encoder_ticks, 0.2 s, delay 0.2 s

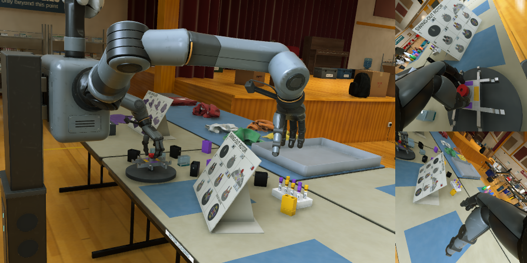R joints 58 124 -64 94 143 -63 -52, 440 -558 1182, -1 0 -100, 84 54 -1, 96, tips 17 -13 122, 29 106 123, 6 107 125, -18 107 121. L joints 19 85 -41 112 104 -41 -44, 479 313 904, -2 0 -100, -50 87 1, 34, tips 17 -21 124, 26 -72 125, 6 -72 125, -13 -41 62. Torso joints 731. Base. Camera -249 -1249 1425, 51 83 -23, 86 -51 8
2708,3455,1319,3121,3679,1332,1459,96,17,-13,122,29,106,123,6,107,125,-18,107,121,2263,3018,1582,3323,3237,1585,1550,34,17,-21,124,26,-72,125,6,-72,125,-13,-41,62,731,0,0,2048

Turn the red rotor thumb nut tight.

2709,3456,1323,3121,3678,1328,1462,96,17,-13,122,29,106,124,6,107,125,-18,107,121,2112,3051,1612,3444,2709,1738,2259,35,17,-21,124,25,-72,125,6,-72,125,-13,-41,66,728,0,0,2048
